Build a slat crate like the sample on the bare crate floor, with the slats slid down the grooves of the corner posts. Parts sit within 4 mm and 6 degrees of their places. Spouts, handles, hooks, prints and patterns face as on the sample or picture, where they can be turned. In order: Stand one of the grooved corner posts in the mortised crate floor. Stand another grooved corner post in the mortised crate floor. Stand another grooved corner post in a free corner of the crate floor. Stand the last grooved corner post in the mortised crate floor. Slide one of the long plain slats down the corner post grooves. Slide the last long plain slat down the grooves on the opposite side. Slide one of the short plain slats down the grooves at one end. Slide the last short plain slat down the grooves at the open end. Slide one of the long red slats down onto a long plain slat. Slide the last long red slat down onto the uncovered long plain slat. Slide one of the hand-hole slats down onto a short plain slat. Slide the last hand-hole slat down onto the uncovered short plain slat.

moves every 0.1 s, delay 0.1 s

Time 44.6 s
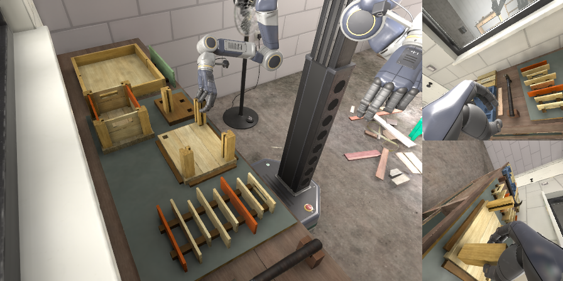C542 R483658470457587478547501412031t512522624i523567625m506568625r490543556l478542551e555635529 L581587370488599499563508577024t515473624i524434625m507434625r490460566l478461560e650598404

R498523504
R499520503503501498500
R499515503
R498508503
R498501502
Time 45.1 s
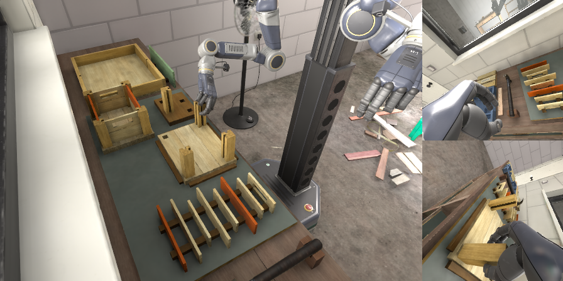C542 R483660470456587479546501411031t512522624i523567625m506568625r491543556l478542551e556635528 L580587371488599499564508577024t515473624i524434625m507434625r490460566l478461560e650598404

R498500502
R499500502
hold
hold
Rt502511499i499494499m500495499
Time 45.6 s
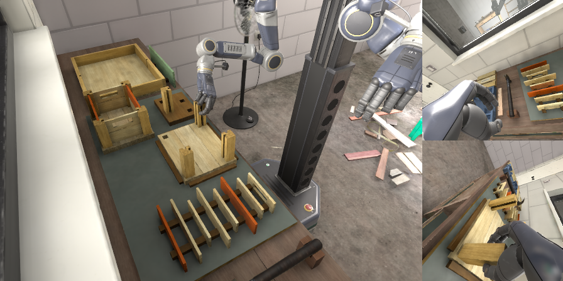C542 R482660470458589480546502411031t513522624i524567625m506568625r490543556l478542551e555635529 L580587370489599499564508577024t515473624i524434625m507434625r490460566l478461560e650598403

R499500502t501504500i500498500m500498500
Rt500499500i500501500m500501500
R499500502t500498500i500502500m500502500
R499499502t500496500i500503500m500503500
R500496502t500496500i500504500m500504500
R500489501t501489500i500515500m500514500r500498503l501498502
R500480501t502492500i500513500m500512500r500497504l500499503
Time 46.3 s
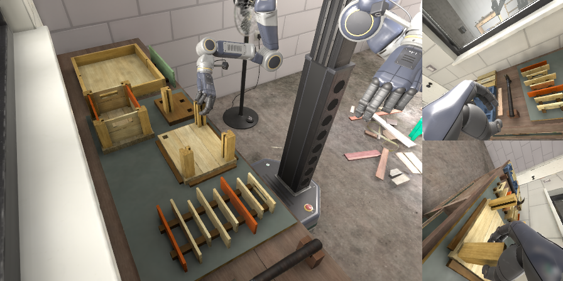C542 R482658470458589481546502411040t513517624i524572626m507573625r490543556l478542551e554635529 L580587370489599499564508577024t515473624i524434625m507434625r490460566l478461560e650598404

R500467501i500509500r500499505l501498506
R499458502m500502500r500499503l500500504
R488463509l500500502
R476473518499499500500r500500502l500500502
R466487525r500500502
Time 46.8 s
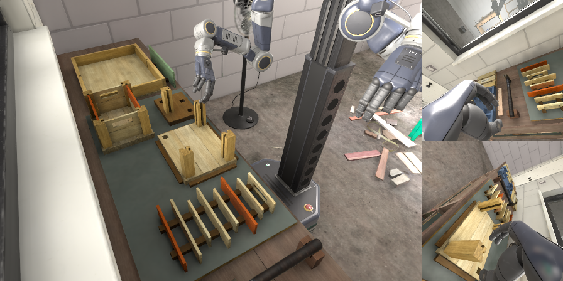C542 R478640472458588480546502411059t515510624i524584626m507584625r490540562l478540557e538636532 L580587370489599499564508577024t515473624i524434625m507434625r490460566l478461560e650598404

R460498528499499500500
R459502529499499500500r500500502l501500501
R460504530499499500500r500500502
R461506529499499501500r500500502l500500501
R464509526499499501500e478492513
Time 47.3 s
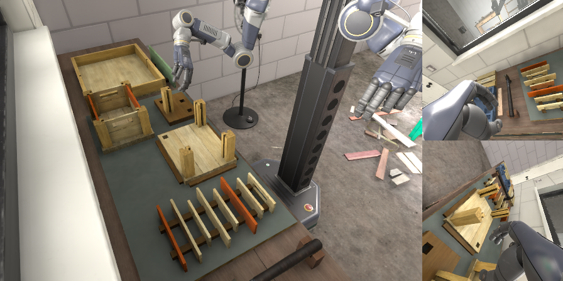C542 R456640487459588478548500412059t515510624i524584626m507584625r490540565l479540559e521633537 L580587370489599499564508577024t515473624i524434625m507434625r490460566l478461560e650598404

R475512519
R485514512
R494509505
hold
hold
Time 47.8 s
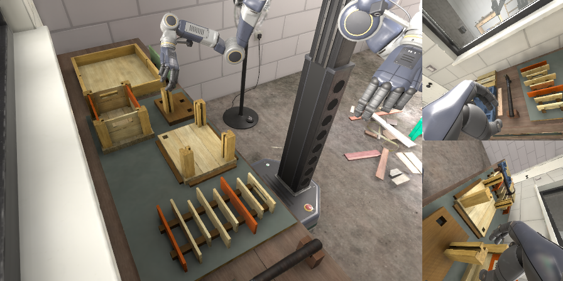C542 R445645494458588477549500413059t515510624i524584626m507584625r490540566l478540559e517631540 L580587370489599499564508577024t515473624i524434625m507434625r490460566l478461560e650598404

hold
hold
hold
R500507501t500505500i500496500m500495500
R501516501
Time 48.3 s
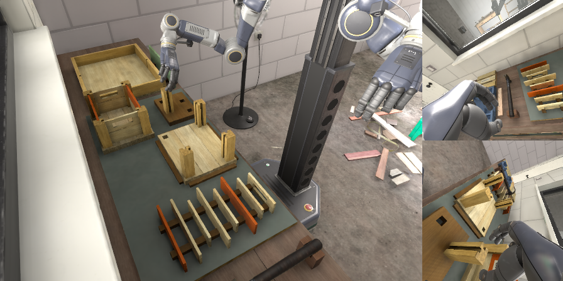C542 R445646494458588477549500413057t515511624i524583626m507583625r490540566l478540559e518631540 L580587370489599499564508577024t515473624i524434625m507434625r490460566l478461560e650598404

R501522501t500505500i500496500m500495500
R501524501t500504500i500495500m500495500
R500520501t500504500i500495500m500495500
R501515501t500504500i500494500m500495500
R501509501t500504500i500494500m500495500
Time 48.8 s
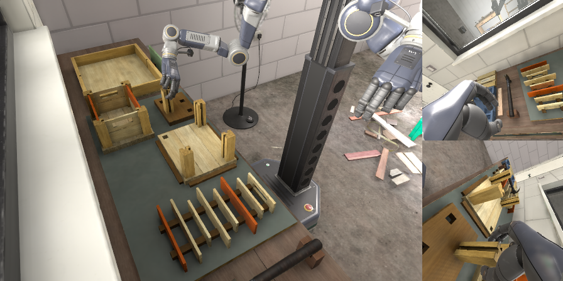C542 R446658494458588477549500413042t515518624i524575626m507574625r490540566l478540559e522633538 L580587370489599499564508577024t515473624i524434625m507434625r490460566l478461560e650598404

R500504501t500504500i500493500m500495500
Rt500504500i500493500m500495500
Rt500504500i500493500m500495500
Rt500499500i500499500m500495500
R501498501t500503499i500497499m500499499
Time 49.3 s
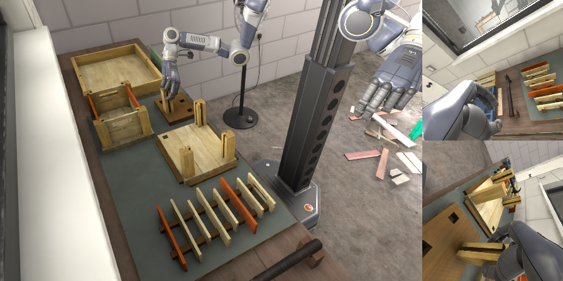C542 R445659494458588477549500413033t515520625i524568626m507568626r490540566l478540559e522633538 L580587370489599499564508577024t515473624i524434625m507434625r490460566l478461560e650598404

R501490501t501509498i499495498m500497498r500500499l501500499
R501479499t501516497i499492498m500496498r500500497l501500497
R501468493t501516497i499492498m499494498
R501465483r500500497
R501477467i499491498r500500497l500500498
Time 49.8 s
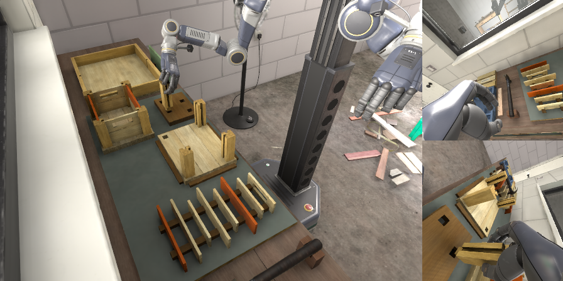C542 R446647490458588477548500413031t515522624i524567626m506568625r490540563l479540557e518631539 L580587371489599499564508577024t515473624i524434625m507434625r490460566l478461560e650598404

R501492454l500500498
R502500448500499500500r500500497l500501498
R503503447
R502505449m500494498r500501497l500501498
R502507453
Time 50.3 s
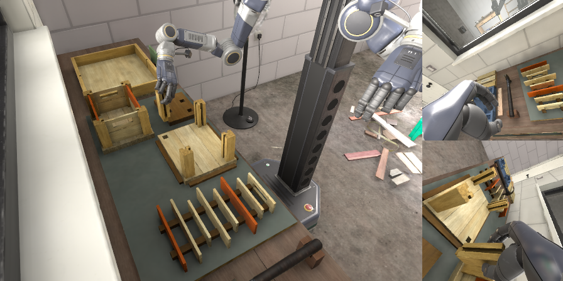C542 R447646462459588477549501413031t515521624i524567626m506568625r491540559l479541554e511629532 L580587370489599499564508577024t515473624i524434625m507434625r490460566l478461560e650598404

R501510465
R501512479r499501498l500501498
R501508491
hold
Rr500502499
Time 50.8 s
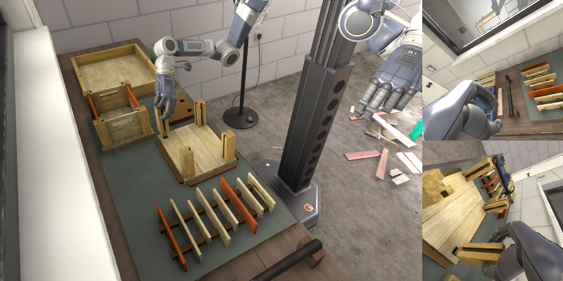C542 R447651451458588477549501413031t515521624i524567626m506568625r490542556l478542551e509628529 L580587370489599499564508577024t515473624i524434625m507434625r490460566l478461560e650598404

hold
hold
R501502501
R501505500501501499500
R501505500
R501505500
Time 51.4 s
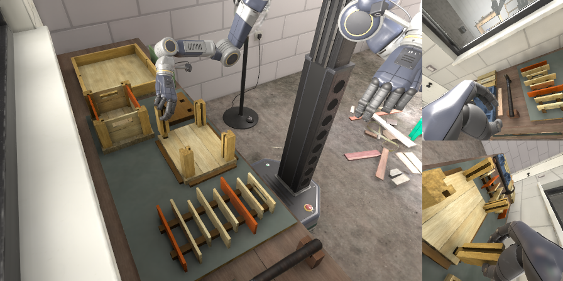C542 R448652450459589478549501413031t515521624i524567626m506568625r490543555l478542551e509628529 L580587370489599499564508577024t515473624i524434625m507434625r490460566l478461560e650598404

R501506501
R501506501
R501506501
R501507502
R500507502
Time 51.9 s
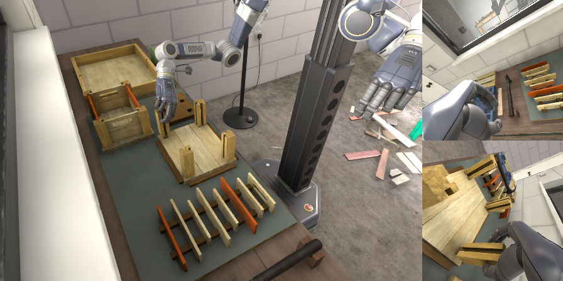C542 R448654450458588478548501413031t513522624i524567626m506568625r490543555l478542551e510629529 L580587370489599499564508577024t515473624i524434625m507434625r490460566l478461560e650598404

hold
hold
Rt505515497
R501506502
R501510502501500499500
R501514502501501499500
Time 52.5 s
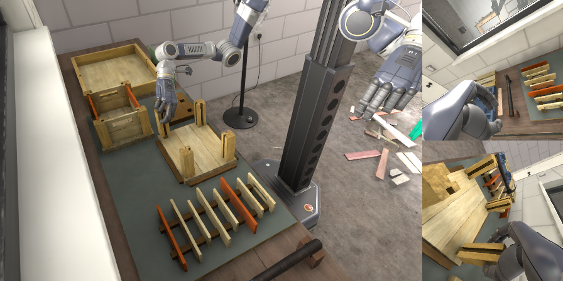C542 R448655450458588477548501412031t513521624i524567626m506568625r490543555l478542551e510629529 L580587370489599499564508577024t515473624i524434625m507434625r490460566l478461560e650598404

R502516502
R502517502501501499500
R501520503t503515497
R501523503502501498500
R501526504502502497500
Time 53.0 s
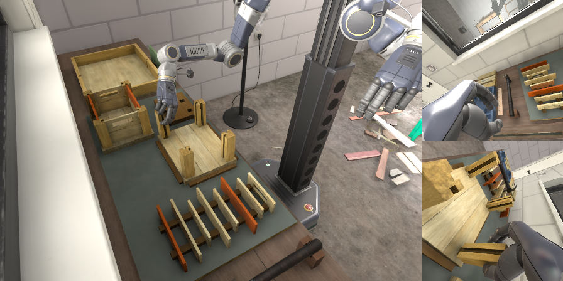C542 R448657450457587477547500412031t513521624i524566625m506567624r490544556l478542551e512630529 L581587370488599499564508577024t515473624i524434625m507434625r490460566l478461560e650598404

R501527504
R500524504
R500519503
R500509502
R500502502e495498502
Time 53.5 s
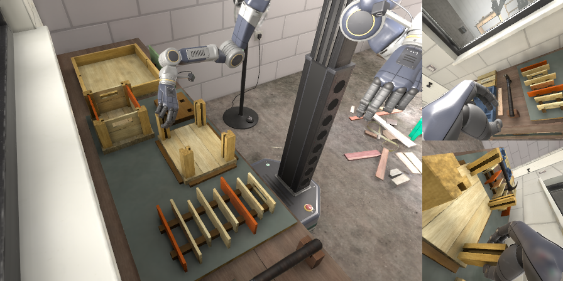C542 R448660450457588478545500411031t512521624i524566625m506567624r490544556l478542551e513630529 L580587371488599499564508577024t515473624i524434625m507434625r490460566l478461560e650598404

R500501501
R500501502
hold
hold
R500501502t501508499i499496499m500497499
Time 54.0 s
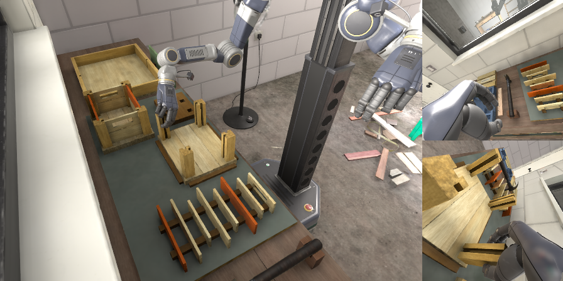C542 R448660450458589479545501411031t513521624i524566626m506567625r490544556l478542551e511630530 L580587370489599499564508577024t515473624i524434625m507434625r490460566l478461560e650598404

R500500502t500501500i500499500m500499500
Rt500498500i500502500m500502500
Rt500497500i500503500m500503500
R500499502t500496500i500504500m500504500
R501496501t501493500i500511500m500509500r500499502l500499501
R501487501t501490500i500515500m500513500r500496504l500500503
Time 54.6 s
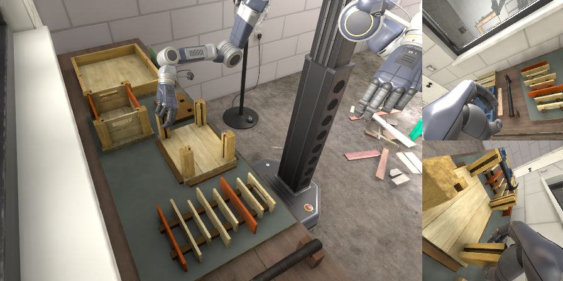C542 R448659450459589480545501411042t513516624i524572626m506573625r490543556l478542551e511630530 L580587370489599499564508577024t515473624i524434625m507434625r490460566l478461560e650598404

R500477501t502493500r500499505l500499504
R500463502m500507500r500499503l501497504
R500454505500501500500r500500506l501498505
R500459519500504500500r500499505
R499469535500507499500r500499505
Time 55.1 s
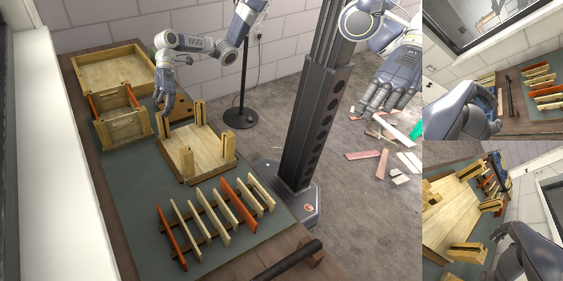C542 R447640454458589481543501410060t515509624i524584626m506584625r490540564l479539558e507627530 L580587370489599499564508577024t515473624i524434625m507434625r490460566l478461560e650598404

R499480546500509498500r500500502l500500502
R498489552500510498500
R498493554500510498500
R498493553500510498500
R497492553501510499500
